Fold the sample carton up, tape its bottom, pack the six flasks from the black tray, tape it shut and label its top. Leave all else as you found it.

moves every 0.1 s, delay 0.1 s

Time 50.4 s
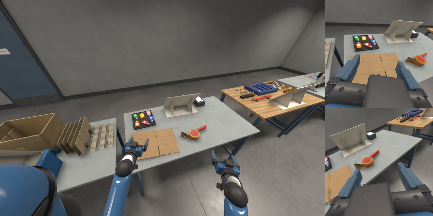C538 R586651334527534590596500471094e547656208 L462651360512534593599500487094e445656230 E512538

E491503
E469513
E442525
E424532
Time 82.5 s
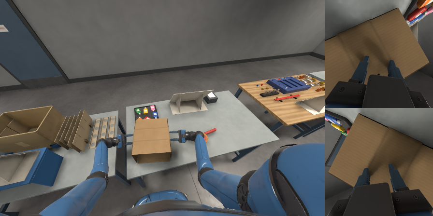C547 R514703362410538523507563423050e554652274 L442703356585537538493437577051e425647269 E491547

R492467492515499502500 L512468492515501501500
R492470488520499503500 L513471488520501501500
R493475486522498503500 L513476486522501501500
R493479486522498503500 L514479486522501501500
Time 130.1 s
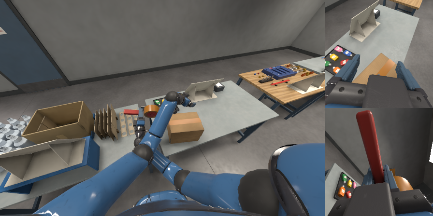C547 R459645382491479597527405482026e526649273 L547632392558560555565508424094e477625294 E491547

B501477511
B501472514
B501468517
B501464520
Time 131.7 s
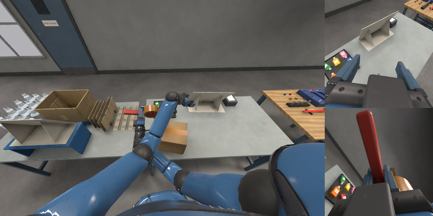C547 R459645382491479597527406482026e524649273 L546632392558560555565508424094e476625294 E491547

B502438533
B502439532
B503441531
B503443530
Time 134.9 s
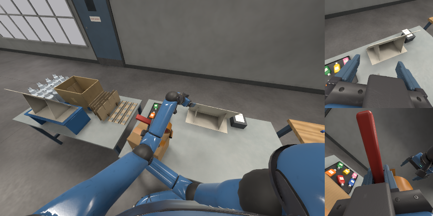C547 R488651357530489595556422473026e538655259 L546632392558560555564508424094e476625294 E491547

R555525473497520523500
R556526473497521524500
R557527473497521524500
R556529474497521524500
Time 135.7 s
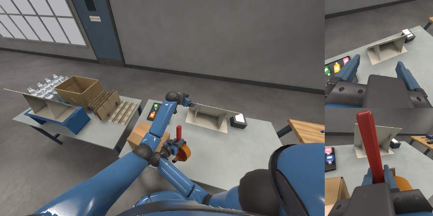C547 R537677336571539559570470435026e554655247 L546632392558560555564508424094e476625294 E491547

R551533479496521526500
R550532480496522526500
R548532481496522526500
R545531483496520525500
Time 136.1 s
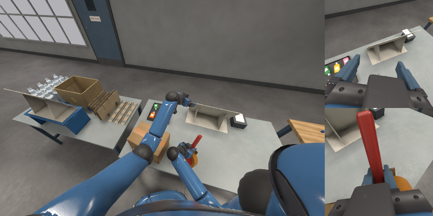C547 R559692327564569533552492415026e557654237 L546632392558560555564508424094e476625294 E491547

R541529486497519523500
R539528490497519523500
R539528492496519524500
R540528495497519524500
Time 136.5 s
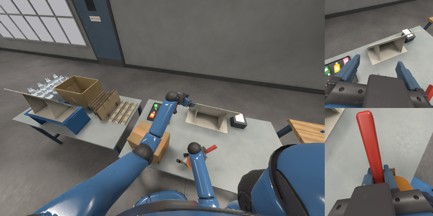C547 R577706322542590513526502403026e549654235 L546632392558560555564508424094e476625294 E491547

R540529498497520525500
R535526504497518523500
R524518512497513517500
R514512517498509512500
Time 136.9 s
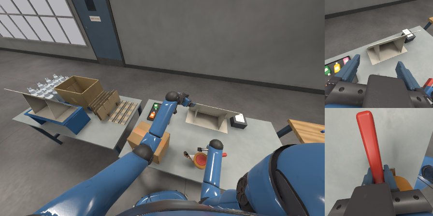C547 R592717324512599502499503400026e549656251 L546632392558560555565508424094e476625294 E491547

R510509519499508510500
R508506515499507508500
R504502507499503505500
hold
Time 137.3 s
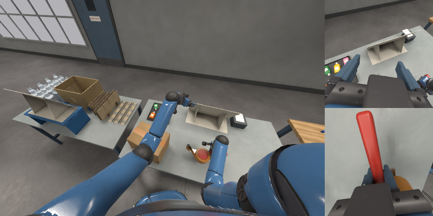C547 R596721330501600500490500401026e555655261 L546632392558560555565508424094e476625294 E491547

hold
R499498499500500501500
hold
R500503500500500502500
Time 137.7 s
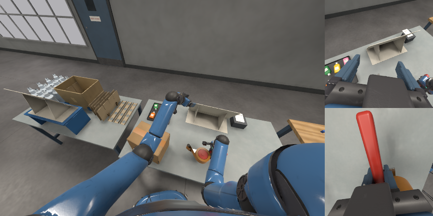C547 R595721330501600500490500401026e555655261 L546632392558560555565508424094e476625294 E491547

R500513499
R499521499500501502500
R499524499
R499524499
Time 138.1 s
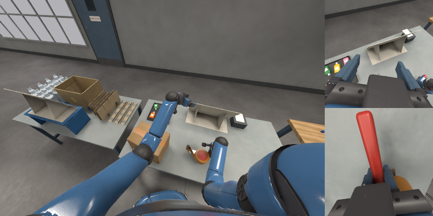C547 R595730330499600500489500401026e556655262 L546632392558560555565508424094e476625294 E491547

R499523499
R499518500
R499508500
hold
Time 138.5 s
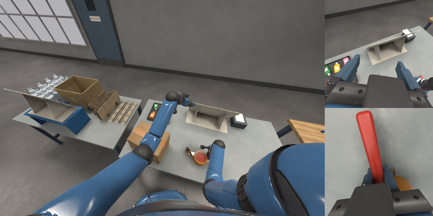C547 R596738330500600500489500401027e557654264 L546632392558560555565508424094e476625294 E491547

hold
hold
R499501499500500500530 L500500500500500500462
hold
hold
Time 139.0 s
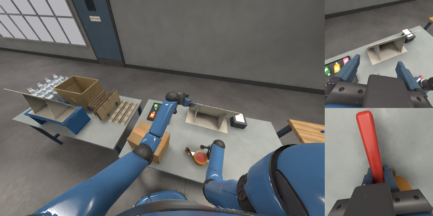C547 R595738330500600500489500401030e557654264 L546632392558560555565508424093e476625294 E491547

hold
R500501499
hold
hold
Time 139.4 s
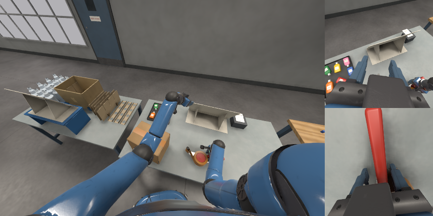C547 R595738330500600500489500401056e557654264 L546632392558560555565508424056e476625294 E491547

hold
R500493500
R501477500
R501464500500500500500
R500460500
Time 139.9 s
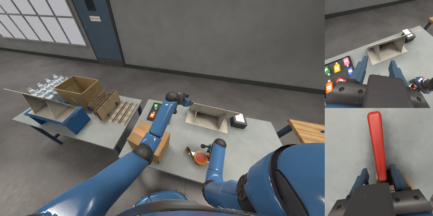C547 R595729330499600500489500401056e556655262 L546632392558560555564508424056e476625294 E491547

R493461502501498499500 L488500498496500497500
R478462506504495497500 L466504495489499491500
R465462508508493495500 L448507492483498486500
R458463507512492494500 L440507491480498483500
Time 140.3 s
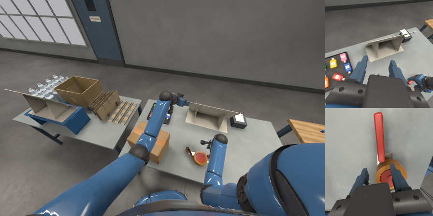C547 R587712332504600507495507400056e551655255 L533633390564561547566489425056e467629294 E491547

R456465505515492494500 L440505491480498483500
R456466503518492495500 L442505490481498484500
R457466503521492497500 L444506490481499484500
R457465504524491500500 L444506491480499484500
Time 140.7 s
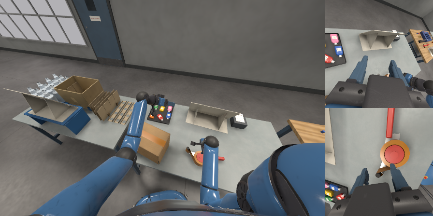C547 R568697334509594533509533406056e547654237 L508636386577554532560452436056e452633294 E491547

R455464506527490502500 L443505492480498484500
R453463507527489504500 L442505492481498484500
R452461506526488507500 L441505492481499484500
R453460506526488509500 L442504493480499484500
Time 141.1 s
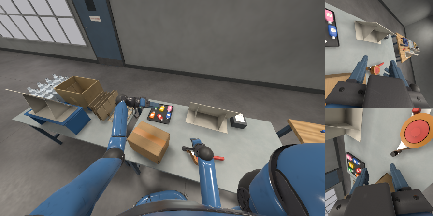C547 R548681337496574567519566428056e549649218 L482638383589542520546423456056e437633294 E491547

R454458505525488510500 L443503493481498484500
R455457502524488512500 L443504493481498484500
R457455500524489514500 L443504493481498485500
R459453498523489515500 L443503494481498485500
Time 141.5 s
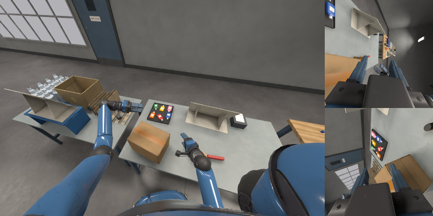C547 R529662338473543586515590459056e556645208 L456640380596524513526405483056e424629296 E491547

R461452497521490515500 L446503494482498485500
R465453497520491516500 L453503495485499487500
R471458496517493515500 L463502497488499491500
R484476498510496509500 L481501498493500495500
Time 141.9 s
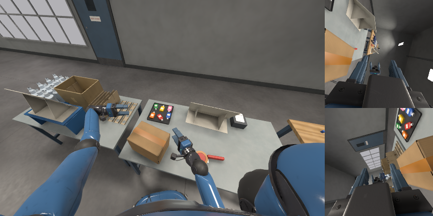C547 R514643336456510589497599487056e563643207 L436641378599507512506400507056e411618301 E491547

R495492499 L496501499
hold
hold
hold
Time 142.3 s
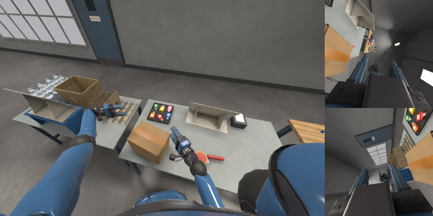C547 R513641336455506589495599491056e563643208 L434641377599506511505400509056e410616302 E491547

hold
R499501500 L499501500
R499504500e501505501 L500504500e501507498
R500509500e501511501 L500509500e501514498
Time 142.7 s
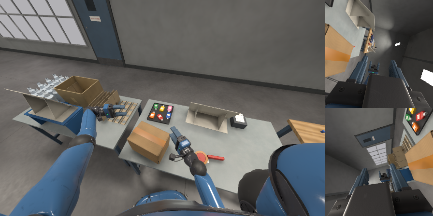C547 R512641336454506589495599491056e564643208 L434641377599506511505400509056e410616302 E491547

R501514500e500515500 L500515500e501517499
R501518500e500518500 L500518501e500519500
R500522500e501521500 L500522500e500521500
R500526500e501521500 L500526500500500500500e499519501
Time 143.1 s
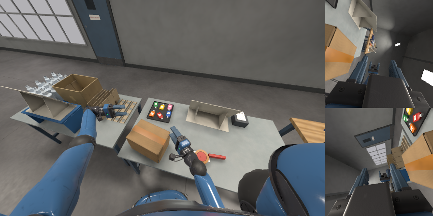C547 R512641336455506589495599491056e564643208 L434641377599506511505401509056e410616302 E491547

R500526500e501520500 L500526500e499517502
R500523500e501520500 L500522500e499518501
R500520500e501520500 L500520500e500520500
R500520500e500520500 L500520500e500520500
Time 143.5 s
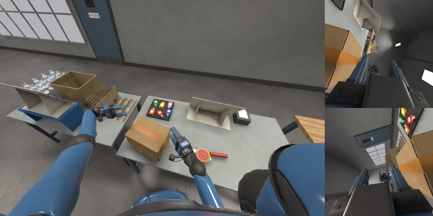C547 R512643336455506589495599491056e564643208 L434643377599506512505400509056e410615302 E491547

R500519500e500520500 L500520500e500521499
R500519500e500520500 L500520500e500521500
R500519500e500520500 L500519500e500522499
R501520500e500520500 L500520500e500521500
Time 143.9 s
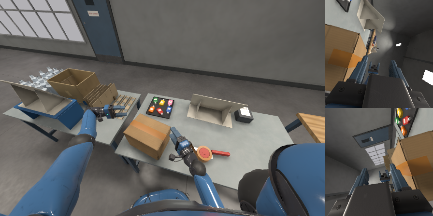C547 R512643336454506589495599491056e564643208 L434643377599506512505401509056e410615302 E491547

R501521500e500520500 L500521500e500520500
R500520499e501520500 L500520500e500521500
R500520499e501520500 L500520500e500522499
R500521500e500521500 L500521500e500522499
